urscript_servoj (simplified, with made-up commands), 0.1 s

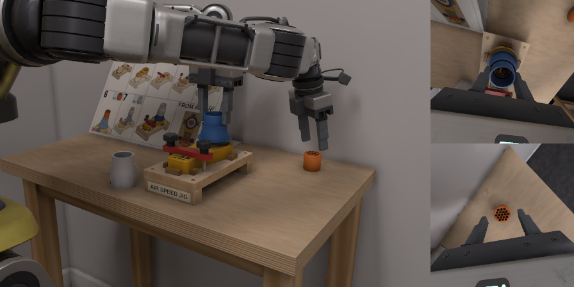R joints 79 34 -83 51 -107 78 55, 620 -332 72, 17 -12 -98, -59 -80 0, 65. L joints 91 -22 -92 44 -88 89 -114, 455 -160 137, 0 0 -100, 0 -100 0, 49. Torso joints 415. Base. Camera -337 -677 369, 80 52 -30, 55 -84 1
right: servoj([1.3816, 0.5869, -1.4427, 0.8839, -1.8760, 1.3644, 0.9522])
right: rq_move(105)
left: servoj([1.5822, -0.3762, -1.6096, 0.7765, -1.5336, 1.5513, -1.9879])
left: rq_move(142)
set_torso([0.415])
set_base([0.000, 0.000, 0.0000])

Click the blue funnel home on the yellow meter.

left: servoj([1.5783, -0.3757, -1.6120, 0.7736, -1.5351, 1.5482, -1.9910])
left: rq_move(165)
